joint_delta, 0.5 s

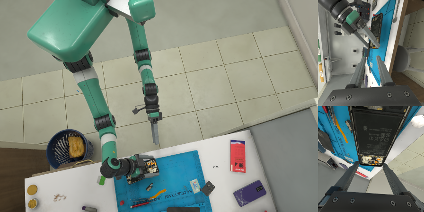R joints 40 51 77 -140 107 103, 491 -421 72, 57 32 -76, -74 61 -30, 74. L joints -47 42 76 8 -46 96, 443 -317 106, 57 -77 -30, -36 10 -93, 33. Torso joints 55. Base. Camera 494 -365 1021, -13 22 -97, 86 50 -1

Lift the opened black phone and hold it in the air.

R522393675571436360490 B500500500
